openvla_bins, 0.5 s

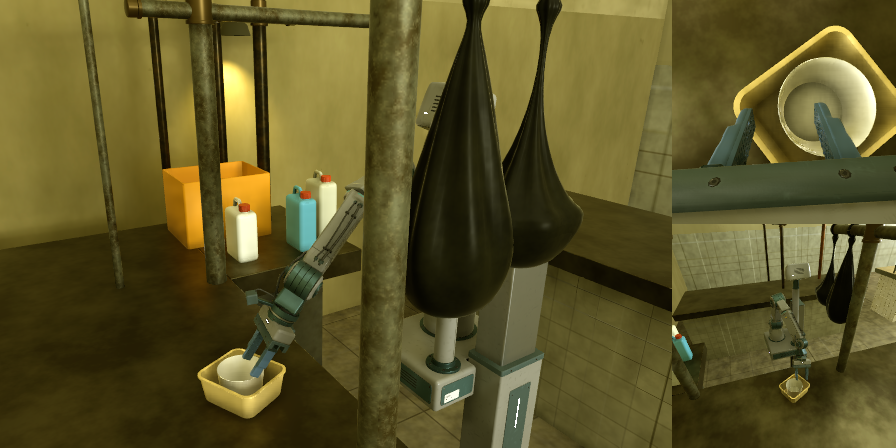R -188 311 1179, -52 84 14, -41 -39 83, 53. Camera 791, 1 -95 -32

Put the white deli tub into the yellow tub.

153 72 137 128 128 128 163
